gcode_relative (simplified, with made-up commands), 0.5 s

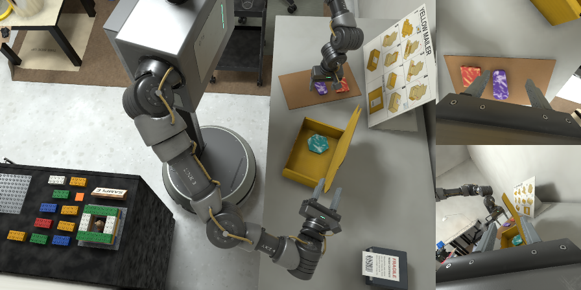R 582 -202 1051, 9 100 0, 94 -8 -32, 51. L 471 262 887, 0 0 -100, -93 -37 0, 76. Base. Camera 441 -594 2101, -21 36 -91, 93 36 -7

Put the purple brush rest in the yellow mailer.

T2 G91 G1 X-13.0 Y50.3 Z-4.2 A-0.1 B-0.2 C12.4 S76.1
